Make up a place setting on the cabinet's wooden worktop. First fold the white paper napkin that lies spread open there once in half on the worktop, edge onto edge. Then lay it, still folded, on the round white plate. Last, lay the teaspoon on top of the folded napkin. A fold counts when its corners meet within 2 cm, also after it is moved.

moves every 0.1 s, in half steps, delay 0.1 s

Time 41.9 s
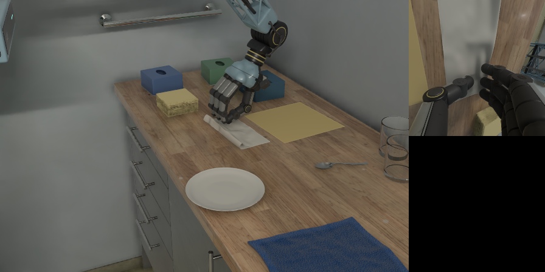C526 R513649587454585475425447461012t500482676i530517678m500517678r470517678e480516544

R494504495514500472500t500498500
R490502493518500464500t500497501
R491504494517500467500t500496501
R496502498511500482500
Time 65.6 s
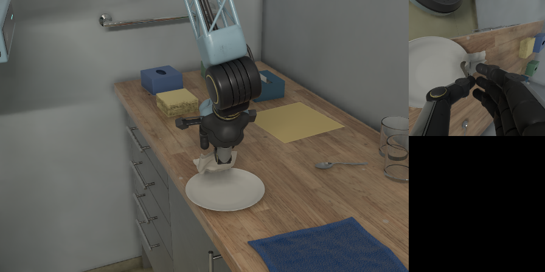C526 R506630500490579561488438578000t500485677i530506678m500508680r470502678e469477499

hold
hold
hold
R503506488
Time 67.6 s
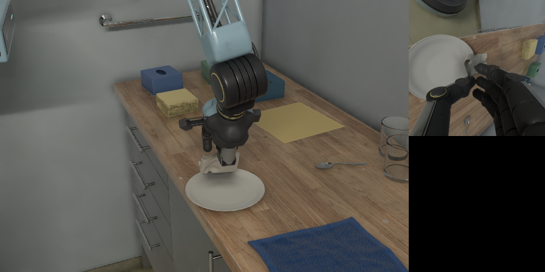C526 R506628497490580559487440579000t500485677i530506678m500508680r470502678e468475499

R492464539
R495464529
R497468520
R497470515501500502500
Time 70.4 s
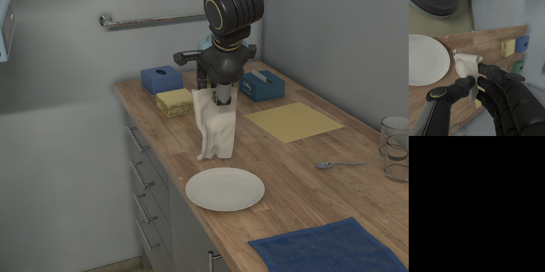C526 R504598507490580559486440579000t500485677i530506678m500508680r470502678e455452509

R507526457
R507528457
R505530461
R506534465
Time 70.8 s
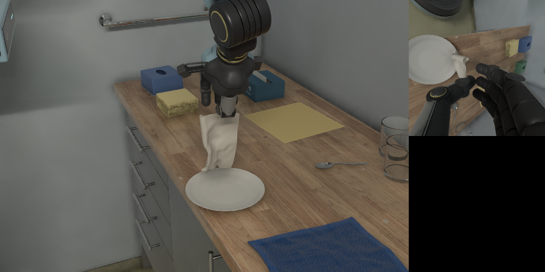C526 R506602499489580559486440579000t500485677i530506678m500508680r470502678e458457505

R506538468
R506540468
R504540469
R504540472
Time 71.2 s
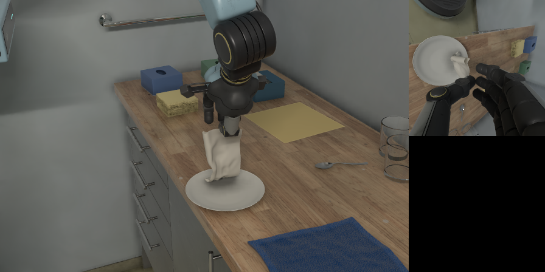C526 R508610491489580560486439578000t500485677i530506678m500508680r470502678e462465500

R505538474
R505534476
R502520486
hold
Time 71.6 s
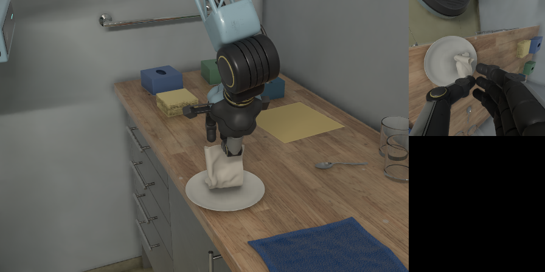C526 R509618485489580560486439578000t500485677i530506678m500508680r470502678e466472495

hold
hold
hold
R497480510e490480503
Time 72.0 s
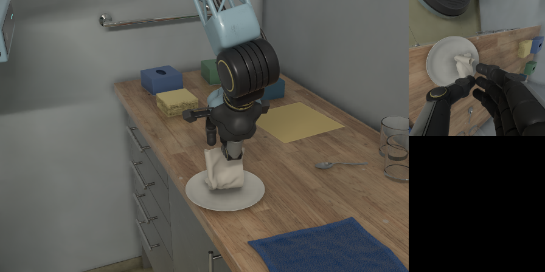C526 R509619485489580559486440579000t500485677i530506678m500508680r470502678e466473495

R496460521
R493444528
R491442532
R493440530
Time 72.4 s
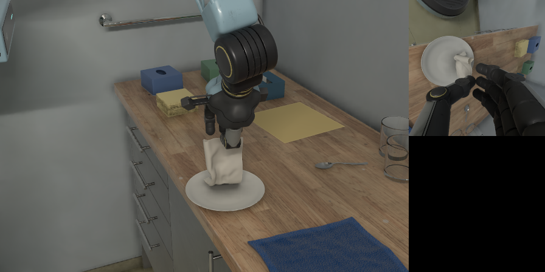C526 R508612489490580559486440579000t500485677i530506678m500508680r470502678e463467498

R493440530
R491442534
R492448539
R493460543
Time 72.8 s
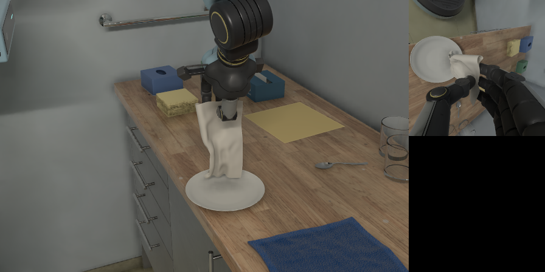C526 R506599495490580559486440579000t500485677i530506678m500508680r470502678e457456504

R493474543
R491488547
R491496547e488484517
R490498550
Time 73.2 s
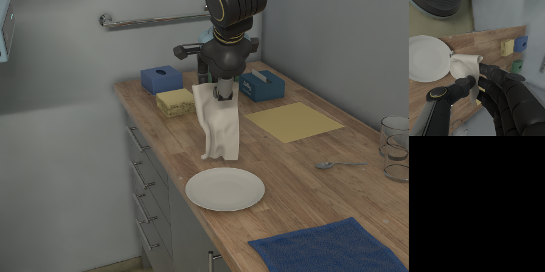C526 R504593505490580559486440579000t500485677i530506678m500508680r470502678e453450510

R492500546
R492510536
R497522522
R499528508
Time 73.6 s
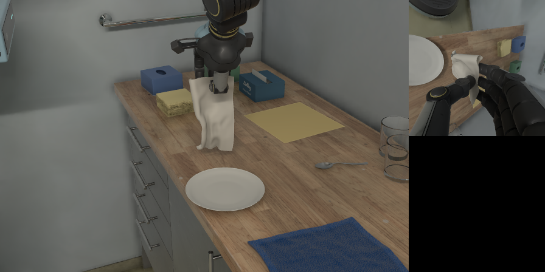C526 R503594514489580559486440579000t500485677i530506678m500508680r470502678e451448513

R500530497
R500530493
R501530492
R502528486
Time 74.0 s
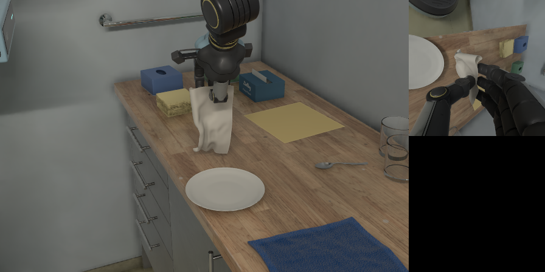C526 R503600514489580559486440579000t500485677i530506678m500508680r470502678e455452513

R504524479
R505522476
R503522478
R504522479
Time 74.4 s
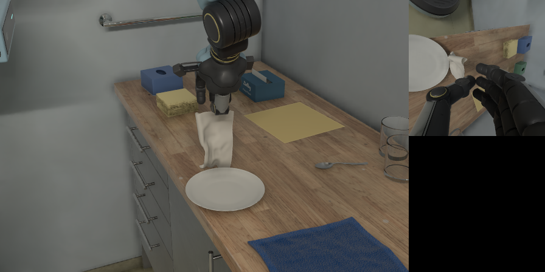C526 R503605511489580559486440578000t500485677i530506678m500508680r470502678e458456510

R503524478
R503524475
R503524475
R505524476
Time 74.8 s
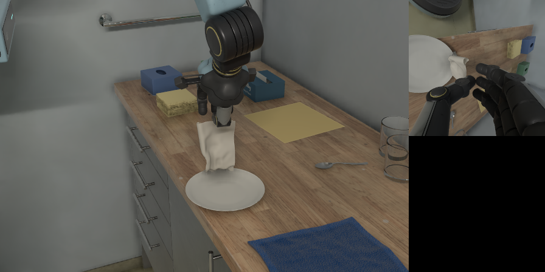C526 R504610506489580560486440578000t500485677i530506678m500508680r470502678e461461507

R504522479
R502514486
hold
hold
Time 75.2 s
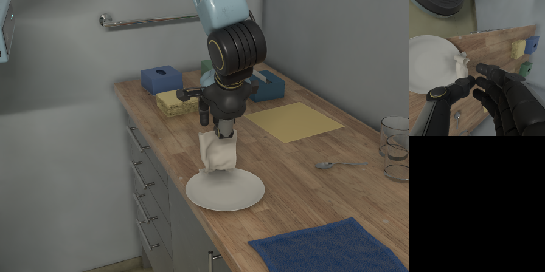C526 R505615502489580560486439578000t500485677i530506678m500508680r470502678e463465504

hold
hold
hold
R503508485
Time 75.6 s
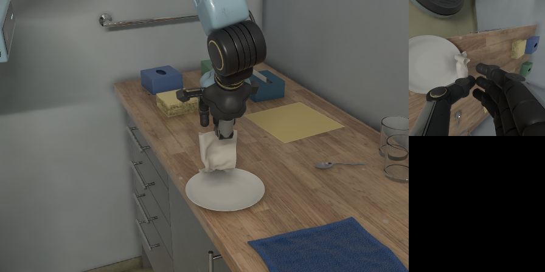C526 R505615501489580559486440579000t500485677i530506678m500508680r470502678e463465504

R506518468e508520474
R506526458
R507528457
R506528458
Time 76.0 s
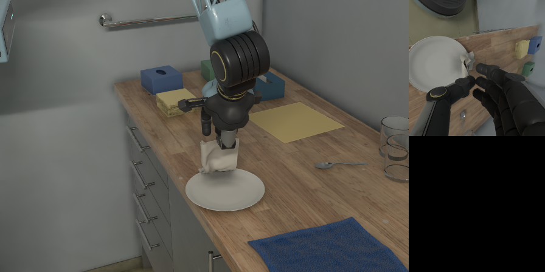C526 R506619495489580560486439578000t500485677i530506678m500508680r470502678e465469500

R507528460
R506530458
R506530458
R505532461
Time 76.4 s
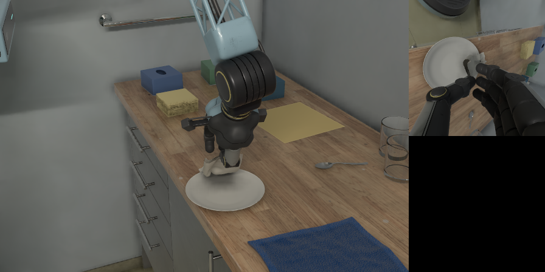C526 R508625486489580560486439578000t500485677i530506678m500508680r470502678e467476495

R508532461
R508532464
R505532466
R504532469
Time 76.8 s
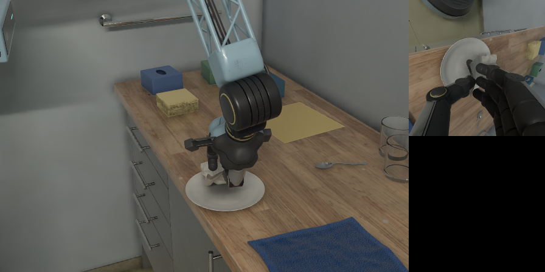C526 R509632478489580560486439578000t500485677i530506678m500508680r470502678e470484490

R504532472
R505530474
R505530476
R503526480e501524479
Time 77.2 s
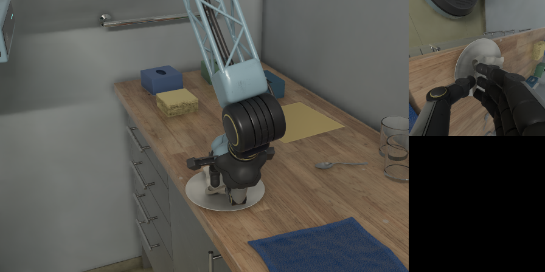C526 R510638472489580560486439578000t500485677i530506678m500508680r470502678e471491485

R502520486
R501510492
R500504497
hold
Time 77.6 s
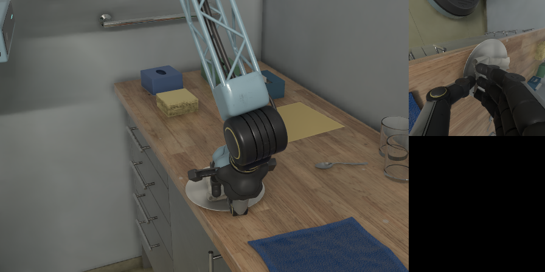C526 R511642469489580560486439578000t500485677i530506678m500508680r470502678e472496482

hold
R500498497t500502499i500502500m500497498r500503500
R500496497499500498500t500494500i500511501m500507499r500513501
R500496497t500485500i500519501m500517499r500525501
R500496497497500500500t500482499i500515499m500515498r500519499
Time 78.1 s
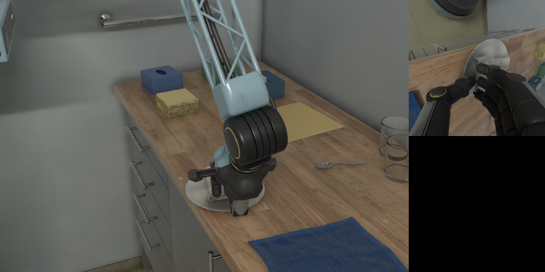C526 R511642469490580559486440579000t500485676i530509678m500509679r470505678e472495482

R501496494t500486499i500515499m500515499r500515499
R501494494497500500500m500511499r500510499
R502494489497500500500m500508500r500507500
R503492485494500499500
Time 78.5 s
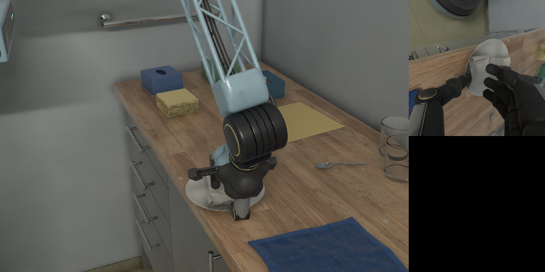C526 R511641468490581558486441580035t500469676i530528678m500526678r470527678e472494482

R504494482493500498500
R504492482493498498500
hold
R501498494498500501500
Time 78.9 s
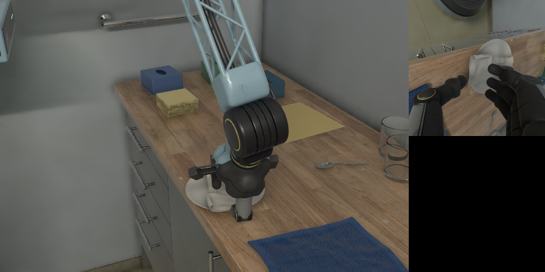C526 R512639464491583554485445582040t500467676i530530678m500531678r470530678e471493483

hold
hold
R501480502492500499500
R505458504483500498500
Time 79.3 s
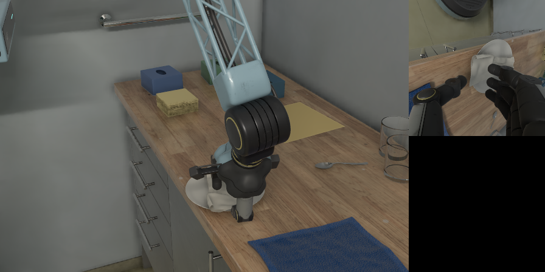C526 R512639463490584554485445582040t500467676i530530678m500531678r470530678e471493483

R515444516476500495500
R525448529472500496500
R538458544469500496500
R547468558468498494500e494454608
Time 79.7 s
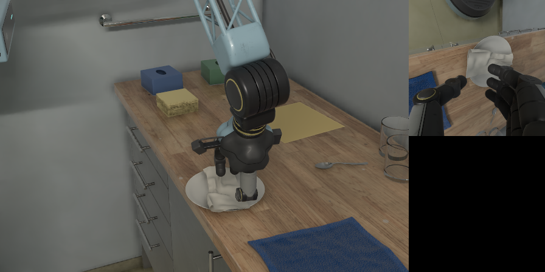C526 R515630466493591541484459590040t500467676i530530678m500531678r470530678e470480496

R553474566466498495500e493464613
R551478564468500497500e495478615
R543482553474500495500e496488601
R530488540479500496500e495494576
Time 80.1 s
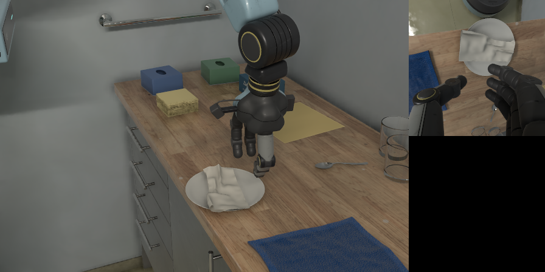C526 R525624478496598519483481597040t500467676i530530678m500531678r470530678e469473519

R516494521e497498542
R505498506
hold
R500500500
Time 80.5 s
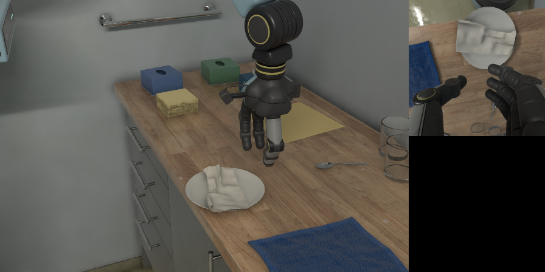C526 R530622483498600510483490598040t500467676i530530678m500531678r470530678e468472529

Ri500501500m500500501r500501500
Rt500491503i500515504m500509503r500514504
Rt500472506i500544503m500527505r500543503
Rt500452504i500567494m500544503r500567494
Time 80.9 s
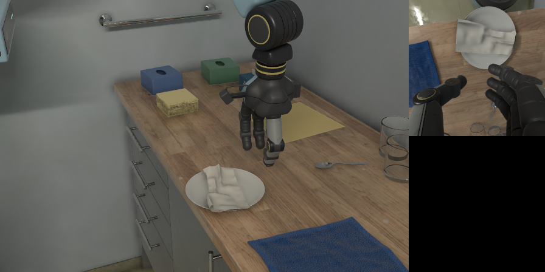C526 R530622483498600510482490598043t500466676i530533679m500533679r470534679e468472529

Rt500450498i500568482m500545498r500569482
R500500500t500463494i500547481m500534495r500547481
Rt500481494i500524486m500519495r500524487
Rt500491497i500512492r500512491
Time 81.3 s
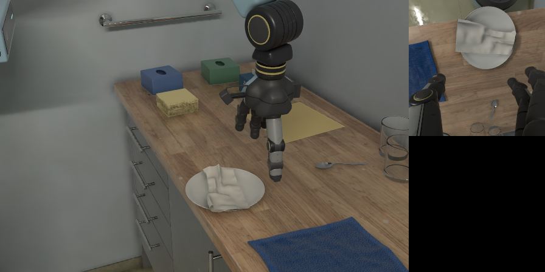C526 R530622483498600510482490598143t500416679i530609668m500582680r470609668e468472529

Ri500509493m500503499r500510492
R502500503t500500499i500508494m500499500
R517502512t500505499m500494500
R534502525t500508499m500491500
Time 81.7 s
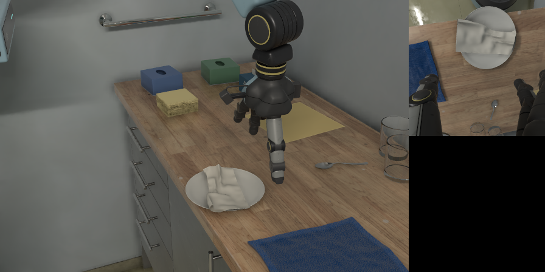C526 R530622483498600510482490598152t500408676i530623658m500590678r470623658e468472529

R547504532500502500500t500509500m500490500
R552506536t500510500m500490500
R554506537t500510500m500490500
R552504536m500489500
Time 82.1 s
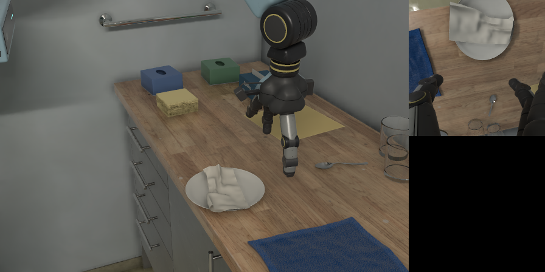C526 R539623490498599510483490598136t500419676i530625656m500577678r470625657e470477533

R552504536500502500500t500506500m500489500e510528513
R554506537t500506500m500489500
R554504537t500507500m500489500
R554504537t500508500m500489500
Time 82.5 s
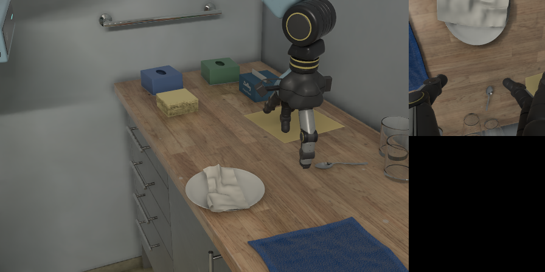C526 R550624497498600510484490598114t500427677i530625657m500564678r470625657e473484537

R554504537499502498500t500508499m500489500
R552506536t500509499m500488499
R554506537t500509500m500488494
R554506537502502499500t500509500m500488489
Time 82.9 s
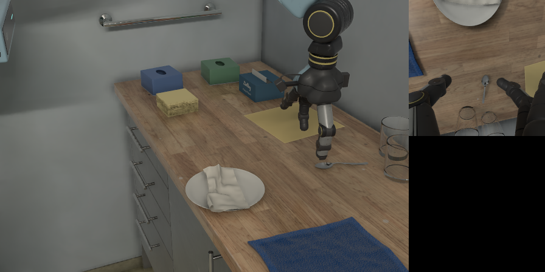C526 R561625505498600509485491598091t500436676i530625657m500551678r470625657e475493540

R551504537t500509500m500489485e512538496
R552504536t500509500m500490488
R552506536t500509498m500491493
R552506536t500510493m500490497
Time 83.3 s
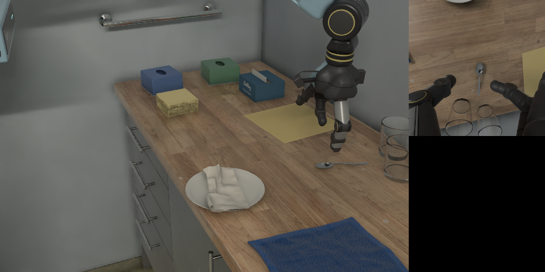C526 R572626513498600509486490599066t500446676i530625657m500535663r470625657e478502540

R547504532500502497500t500511488m500494499
R538504526t500511484m500494499
R521502514t500510488m500495500
Rt500510493
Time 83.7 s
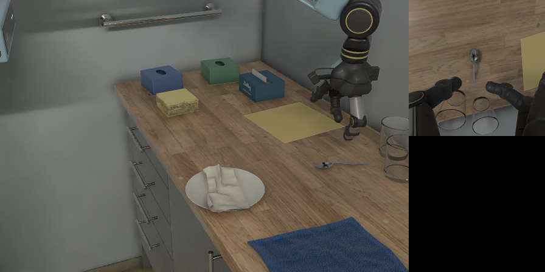C526 R582627520499600509487491599043t500460665i530625657m500526660r470625657e480512539

R500498500t500508498m500497500
Rt500506500
Rt500505501
Rt500506500
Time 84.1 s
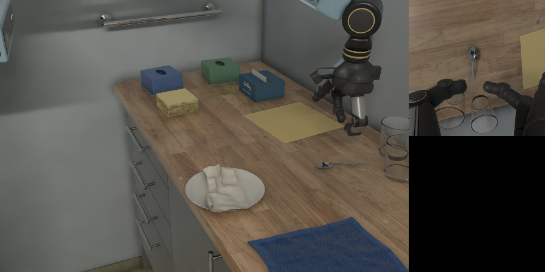C526 R583627521499600510487490599029t500470658i530625657m500522660r470625657e480513539

R498512497t500503499i500498501m500495498r500498502
R495536496500498500500t500502500i500499500m500499500r500501500
R492560493500496500500t500501499m500498499r500500501
R491574492500494500500t500502500m500502501r500500499
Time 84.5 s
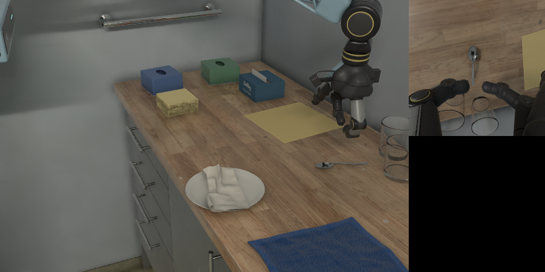C526 R582630520499600510487490599022t500474658i530623658m500519659r470624657e481515539

R492576493500496500500e506548485
R493580498r500501499e506554485
R496568498e506550488
R499548498e504538492
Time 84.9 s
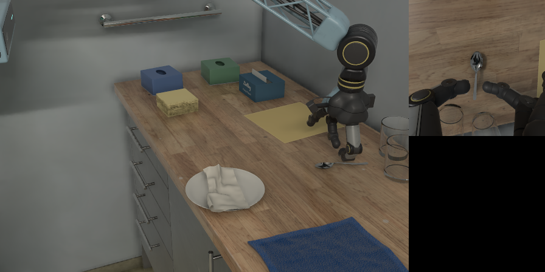C526 R581646519498600509484490598022t500476658i530624657m500521660r470624657e482526536

R500530500e502522493
R500522500
R500514500
R500506500
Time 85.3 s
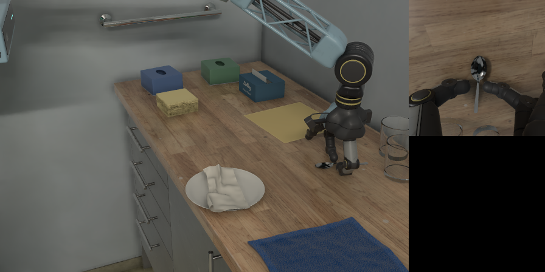C526 R581655519498600510484490598022t500476658i530624657m500521660r470625657e482532535

hold
hold
R500504500t500500501
R500506500
hold
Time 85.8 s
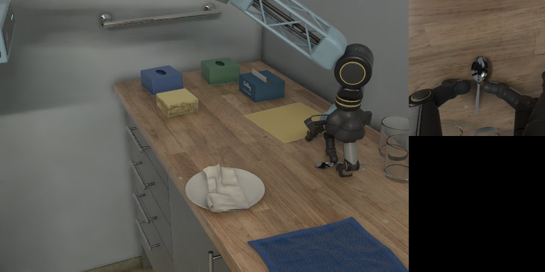C526 R581655519499600509484491598021t500476657i530624657m500521660r470625657e482533535

hold
Rt500502501m500496500
Rt500504501m500495500
Rm500495500
Rt500503501m500495500
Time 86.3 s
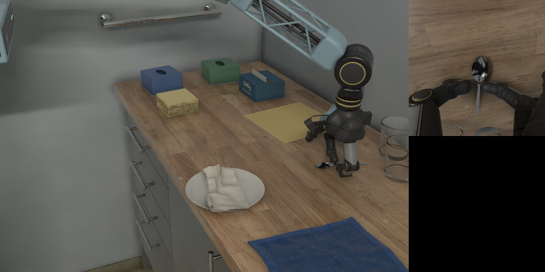C526 R581656519499600509484491598017t500478657i530624657m500518660r470625657e482533535

Rt500503501m500495500
Rt500503501m500495500
Rt500503501m500495500
Rt500503501m500495500
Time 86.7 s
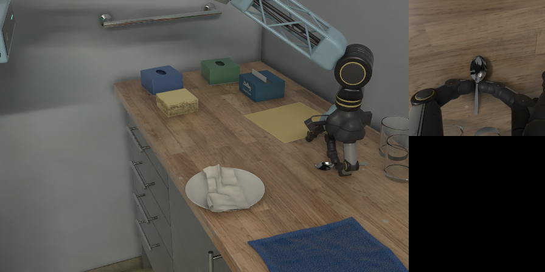C526 R581656519499600509484491598007t500482657i530624657m500513660r470625657e482533534

Rt500504501m500495500
Rt500499500m500498499
Rt500501499i500499502m500496497r500496504
Ri500496504m500495496r500493506
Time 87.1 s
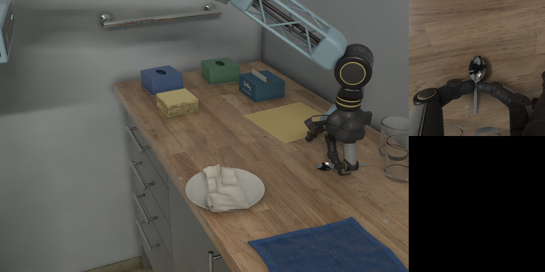C526 R581656519499600509484491598002t500485658i530624657m500510661r470625657e482533534

Rt500503499i500493506m500495497r500493506
R498504501i500493506r500492506
Ri500492506r500492506
Rt500502500i500492506r500492506
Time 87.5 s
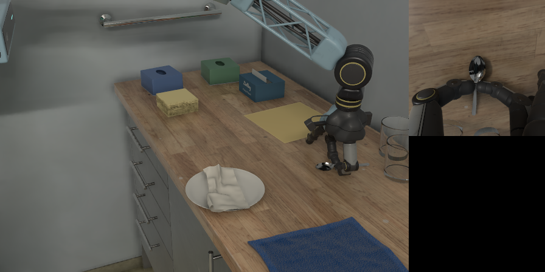C526 R581656519499600509484491598001t500484657i530619662m500509660r470617663e482533534

Ri500492506r500492505
R498500501i500492505r500492505
R498494501i500492505
R498488501i500495503r500494503
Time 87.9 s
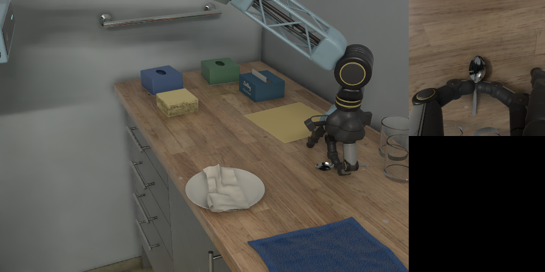C526 R581656519499600509484491598001t500484657i530610669m500509660r470607670e482533535

R500482500i500495503
R502478499t500503498i500496502r500496502
R500474500
R500462500i500498501m500497499
